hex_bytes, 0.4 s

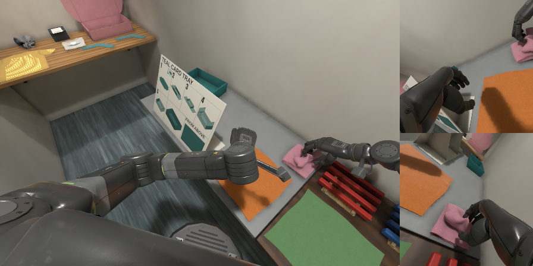R 449 581 319, -6 99 9, -57 -11 81, 33, tips 15 23 124, 21 71 125, 4 71 125, -12 67 121, -28 69 110. L 149 489 308, 3 96 28, -38 27 -88, 40, tips 15 -19 124, 21 -74 125, 4 -75 125, -13 -75 121, -27 -76 109. Base. Head 14 52. Camera 1442, 0 79 61, 100 0 0

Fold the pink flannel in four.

7FF7EC7CF8008008009AA80B8457FD80080D7F680381D7FB8008008007FF8287FC800800800800800800966800800800800800800800800800800800800800800800800800800800800
